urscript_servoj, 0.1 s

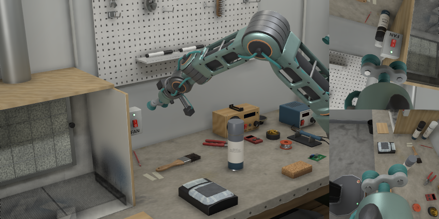R joints 147 54 69 115 31 -44 90, 439 -124 524, 14 79 -60, 95 6 30, 40. L joints 168 39 -14 103 3 -6 -42, 602 516 388, 79 1 -61, -1 100 1, 40. Torso joints 700. Camera -663 1286 848, 81 -51 -31, -54 -84 -4
servoj([2.5686, 0.9508, 1.1978, 2.0148, 0.5332, -0.7618, 1.5781]) # right
rq_move(0) # right
servoj([2.9302, 0.6841, -0.2452, 1.8005, 0.0526, -0.1066, -0.7257]) # left
rq_move(0) # left
set_torso([0.700])

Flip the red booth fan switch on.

servoj([2.5678, 0.9495, 1.1969, 2.0131, 0.5334, -0.7612, 1.5773]) # right
servoj([2.9397, 0.6789, -0.2476, 1.8012, 0.0560, -0.1183, -0.7221]) # left
